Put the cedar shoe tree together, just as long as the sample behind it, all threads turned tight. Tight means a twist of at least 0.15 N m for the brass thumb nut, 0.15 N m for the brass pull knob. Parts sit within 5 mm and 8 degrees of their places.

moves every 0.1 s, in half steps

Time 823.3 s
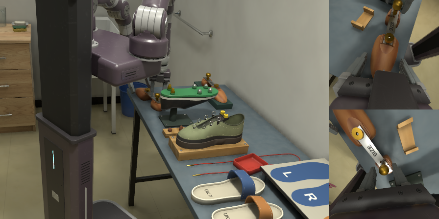C526 R511672638500600501600500509046e507549613 L492681674540570441417500444094e455581677

R507454497510500498500 L493464510e496466511
R513436501518500496500 L490448511
R521426502528500494500e503438448 L494434505
R527420501535500491500e501442414 L499424498
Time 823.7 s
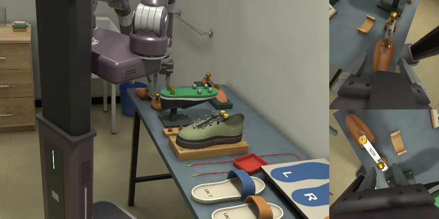C526 R514657639504598518600495508046e507537605 L490669676540571442418500443094e454570679

R526422499535500491500 L507426490
R524426500533500490500 L509432485
R525430502531500491500 L508446488
R528430503532500488500 L507466490
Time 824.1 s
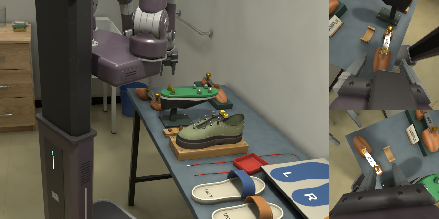C526 R520641639510590543599486506046e507526590 L492656674540571442417500444094e455556678

R527428501532502488500 L504480494
R526426499532502488500 L502488495
R523434498529502487500
R517452499522502490500
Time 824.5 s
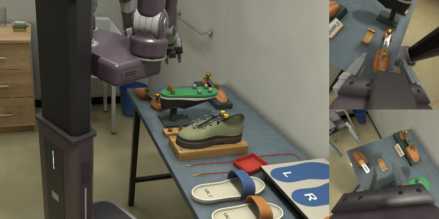C526 R524628639518578560597477501046e506518579 L492654673540570441417500444094e456553678

R509472500511500495500 L499500498
R504488500
R502498499502500499500
hold
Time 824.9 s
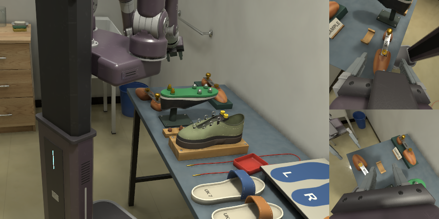C526 R526624640519574564597475500046e506517577 L492654674540570441417500444094e455554678

hold
hold
hold
R499498498
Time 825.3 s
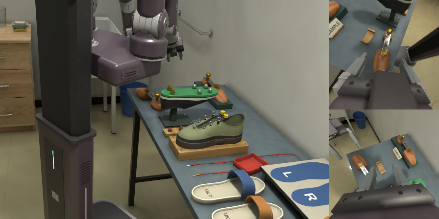C526 R526624640519574564597475500046e506517577 L492654673540570441417500444094e455554678

hold
hold
hold
hold
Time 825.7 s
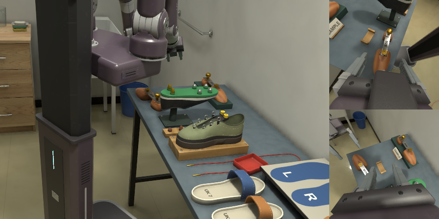C526 R526624640519574564597475500046e506517577 L492654674540570441417500444094e455554678

done
